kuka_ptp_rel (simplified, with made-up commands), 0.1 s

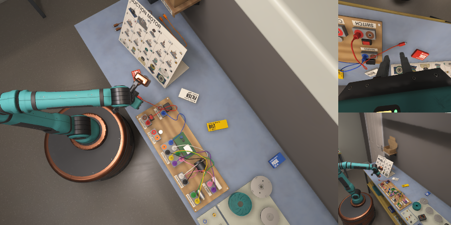R joints 49 -22 124 13 68 -51, 363 -277 123, 27 -1 -96, 3 100 0, 29. Base. Camera 184 -614 1268, 19 14 -97, 57 -82 -1

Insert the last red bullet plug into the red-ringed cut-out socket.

PTP_REL {A1 1.10, A2 1.06, A3 -0.09, A4 3.66, A5 2.25, A6 -10.70}
